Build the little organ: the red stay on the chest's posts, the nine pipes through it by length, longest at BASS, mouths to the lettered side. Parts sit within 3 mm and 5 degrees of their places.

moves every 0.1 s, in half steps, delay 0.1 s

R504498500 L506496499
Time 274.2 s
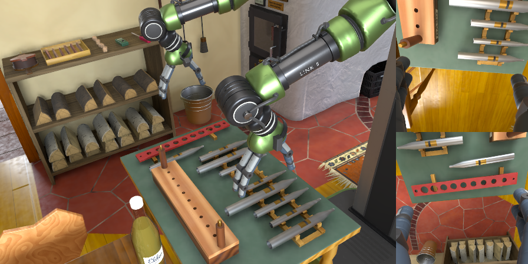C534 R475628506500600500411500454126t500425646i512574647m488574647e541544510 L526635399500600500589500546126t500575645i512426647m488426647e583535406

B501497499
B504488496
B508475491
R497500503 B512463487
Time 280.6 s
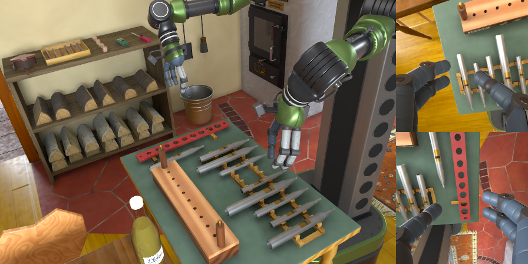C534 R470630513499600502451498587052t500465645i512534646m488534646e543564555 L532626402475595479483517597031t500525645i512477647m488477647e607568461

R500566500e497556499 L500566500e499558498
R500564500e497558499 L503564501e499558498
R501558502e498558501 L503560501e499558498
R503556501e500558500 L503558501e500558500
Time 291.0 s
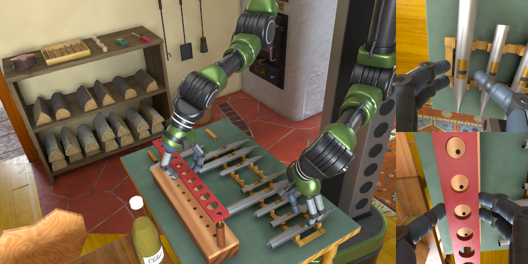C534 R476652428501600502588498547037t500473645i512527646m488527646e536586509 L552676404505599491453510588031t500525645i512477647m488477647e609612463

R501512502 L503544497
R501510502 L502538499
R502510504 L503526501
R502510504 L503518501t500496500i500504500m500504500
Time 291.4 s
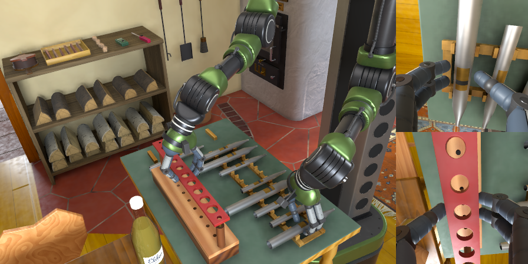C534 R476654428501600503588498547037t500473645i512527646m488527646e535585508 L552683403505599491453510588031t500525645i512477647m488477647e608612462

R501510502 Lt500495500i500505500m500505500
R501512502 Lt500495500i500505500m500505500
R501512502 Lt500495500i500505500m500505500
R502514504 Lt500499500i500505500m500505500
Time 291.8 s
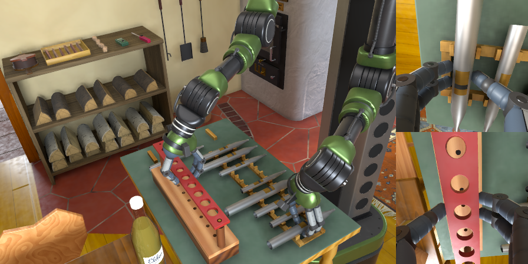C534 R476656428501600503588498547037t500473645i512527646m488527646e535584507 L553684403505599491453510588022t500520646i512481647m488481647e608612461

R501514502 Lt500497499i500502499m500502499
R501512502 L501496502t500493497i500505498m500505498
R501508502 L501488502t500487495i500507497m500507497
Rt500508498i500492498m500492498 L501476502i500508497m500508497
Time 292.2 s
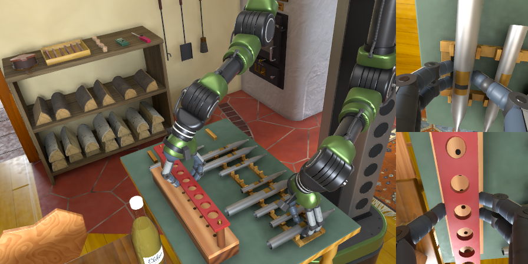C534 R476658428501600503588498547037t500473645i512527646m488527646e535584507 L553684403505599491453510588020t500519645i512482647m488482647e608612461

Rt500503500i500497500m500497500 L499464503500502504500i500509497m500509497
Rt500499500i500501500m500501500 L498458501501506511500
Rt500498500i500502500m500502500 L493458499500510520500
Rt500497500i500503500m500503500 L487460495500516529500
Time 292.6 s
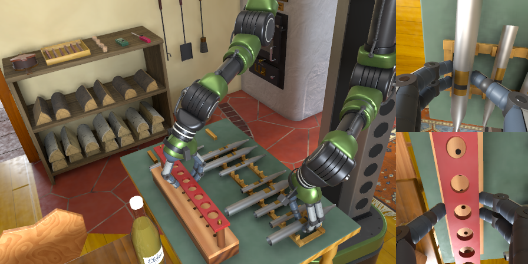C534 R476659428501600503588498547040t500472645i512529647m488529647e535584506 L552679403502600491454509589019t500518645i512482647m488482646e608612462

Rt500496500i500504500m500504500 L469458490499520540500
R502496504t500493500i500506500m500506500 L449452486496524550500
R503484503 L427448480494526555500
R503470503 L408446476492526561500
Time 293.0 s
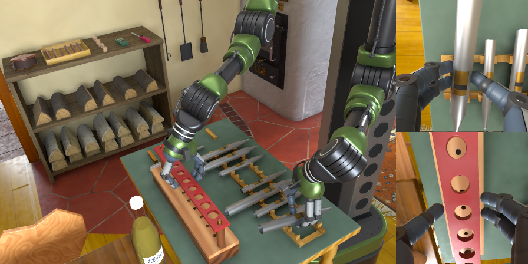C534 R476659428501600503588498547050t500466645i512533647m488533647e535584506 L546673401480598492463500593019t500518645i512482647m488482646e609612463

R504450500502506499500t500498500 L394448476490524564500
R508432498501510497500t500504500i500496500m500496500 L388450476488522565500
R520412491503520497500t500508500i500492500m500492500 L388450481486520566500
R537396481502526495500t500504500i500497500m500497500 L395452486487516568500
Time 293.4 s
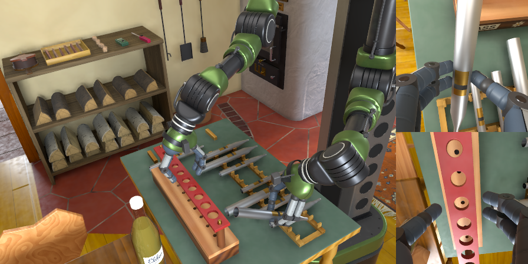C534 R476651427501600504590497544051t500466645i512534647m488533647e535585507 L529665397448585492476495597019t500518645i512482647m488482646e607612460

R557388470502532495500t500502500i500497500m500497500 L408454496485514568500
R572388461502536495500t500505500i500495500m500495500 L424456506483510569500
R587394454501538497500t500505500 L446458520483508569500
R593398449501538497500t500505500i500495500m500495500 L467460533483504569500
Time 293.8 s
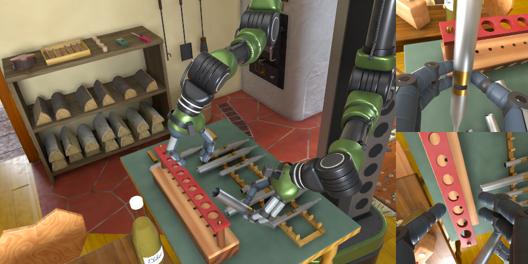C534 R485635422505600504596494528039t500472645i512528647m488528647e538583503 L514658396421561491486496599019t500518645i512482647m488482646e605612457

R596402450499538498500t500504499i500497499m500497499 L490462546485500568500
R592406451499538498500t500501500i500498500m500498500 L507460554485496568500
R583414456497536499500t500504499i500497499m500497499 L514462555487494563500
R571424463497532499500t500499500i500501500m500501500 L513462549488492556500
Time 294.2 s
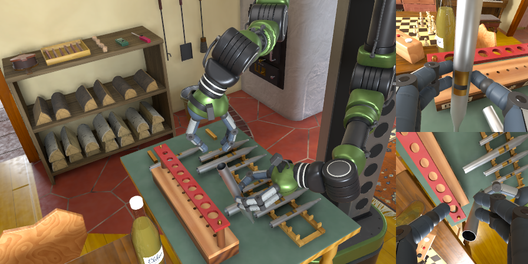C534 R497622415506600502599494511032t500476645i512524646m488524646e543577496 L511652402406532488487499599019t500518645i512482647m488482646e608612463

R556438472497526499500i500500501m500500501 L504464538492492545500
R541450479497520499500t500498501i500501501m500501501 L495470527494492536500
R525468488
hold
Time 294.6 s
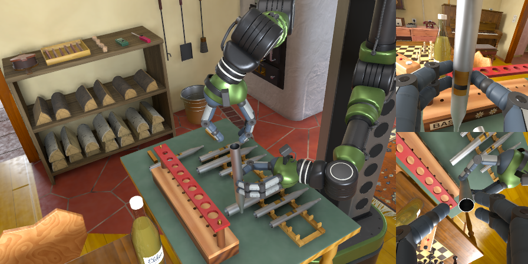C534 R508611409507600500600493494032t500475645i512524647m488524647e546571490 L512645408402503483483500598019t500518645i512482647m488482646e612611469

hold
L499496503499500503500
hold
hold
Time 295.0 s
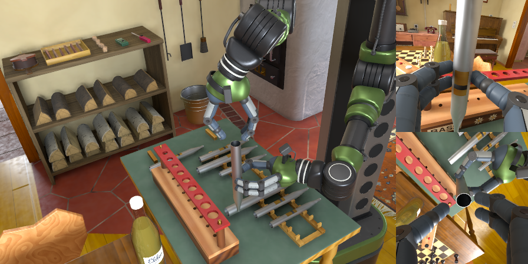C534 R508610409507600500600493493032t500475646i512524647m488524647e547570489 L511645409402500482482500598019t500518645i512482647m488482646e612611469

hold
hold
hold
R502498504 L502498504
L502496504
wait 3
R502510504500504500500 Lt500488496i500512496m500511496
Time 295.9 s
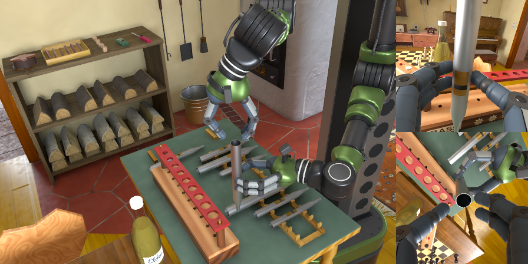C534 R508610409507600500600493493032t500475646i512524647m488524647e547570489 L511644409402500482482500598019t500518645i512482647m488482646e612611469

R503522501501506497500 Lt500486495i500514495m500513495
R503534501501508497500 Lt500485495
R503538501499508498500 Lm500513495
R502536504500506500500
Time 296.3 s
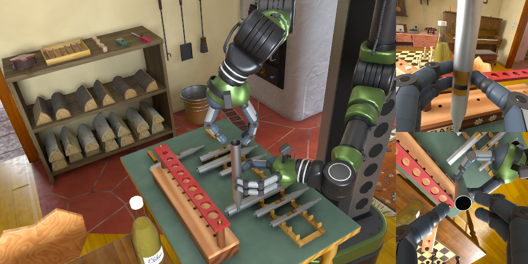C534 R509613408508600500599492490032t500475646i512524647m488524647e547569489 L511644409402500482482500598018t500518645i512483646m488483646e612611469

R502530504500506500500
R502520504
R502512504t500504500i500495500m500495500
R499504503t500505500i500494500m500494500 L499498503
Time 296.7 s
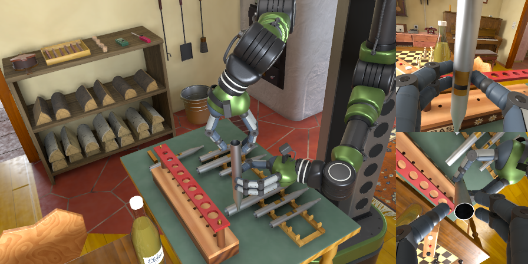C534 R509618408508600500599492487032t500475646i512524647m488524647e547570489 L511644409402500482482500598018t500518645i512483646m488483646e612611469

Rt500505500i500494500m500494500 L496496502
R496498502t500505500i500494500m500494500
R496496502t500505500i500494500m500494500 L496494502
R495494502t500505500i500494500m500494500 L496494502
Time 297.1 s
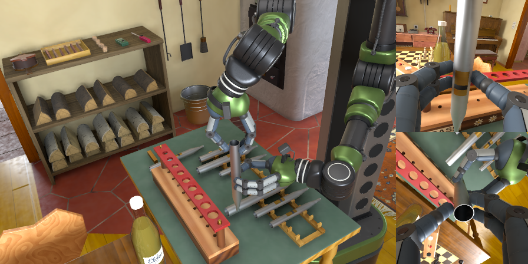C534 R508618408508600500599492487019t500481646i512517647m488517647e547569489 L511644409402500482482500598018t500518645i512483646m488483646e612611469

R495494502t500501499i500498499m500498499 L494494501t500489496i500510496m500510497
R495494502t500507497i500494497m500494497 Lt500496499i500504499m500503499
R496496502t500514494i500490496m500490496 L494496501t500501500i500499500m500499500
R496494500t500518492i500487495m500487495 L495496502t500502500i500498500m500498500
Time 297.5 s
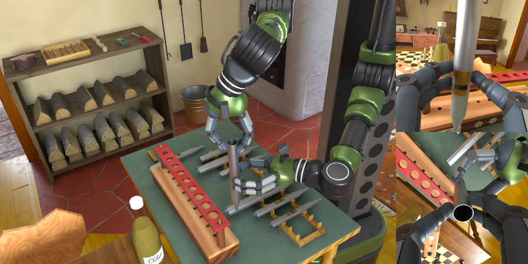C534 R507618408508600500599492487016t500482645i512515647m488515647e546569489 L510644408402500482482500598020t500519645i512482647m488482646e612611468

R496494500i500487495 L495496502t500503500i500497500m500497500
R494494501m500487495 L496496502t500503500i500496500m500496500
R495494502t500515494i500486495 L498496501t500503500m500497500
R490492502 L510496502
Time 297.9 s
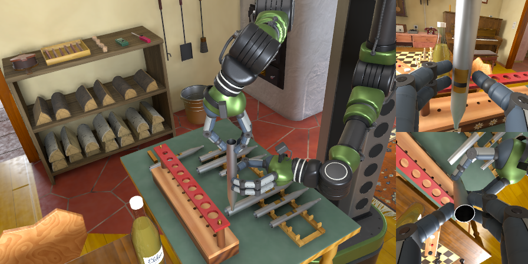C534 R506617408508600500599492487014t500484644i512515647m488515647e546568488 L509643408402500482482500598027t500522645i512478647m488478646e612612468

R487490501 L521496508m500499500
R482484499500496500500 L526500513502502495500t500501500i500499500m500499500
R479478497502492499500 L522502519505506487500
R477466493504486498500 L515508524511512475500
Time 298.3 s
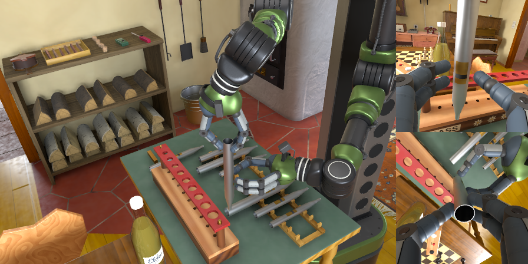C534 R504616408508600500599492488014t500484644i512515647m488515647e544567488 L511643409402501482482500598030t500524645i512477647m488477646e613611469

R474454492506482495500 L514516531517514464500t500497500i500503500m500503500
R470442496506476495500 L518526536520516453500t500496499i500504499m500503499
R464432503505472496500 L526534539523516444500t500497500i500503500m500503500
R456436518501468497500 L537542538524516436500t500495499i500505499m500504499
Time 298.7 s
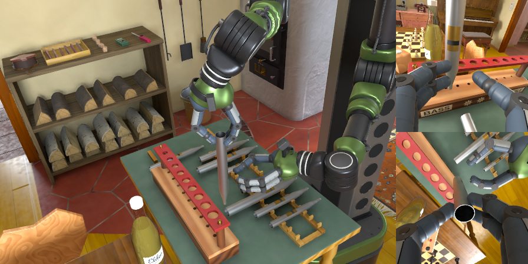C534 R501611406510599503599490495014t500484644i512515647m488515647e542561485 L513646413402517489488495599027t500522645i512478647m488478646e614611471

R449446528497466499500 L544548535524512432500t500500501i500501500m500501500
R444464532495468502500 L554554528522508428500
R443478530493470503500 L561554523520502427500m500499501
R453488522492474506500 L568554513517498426500t500501500i500499500
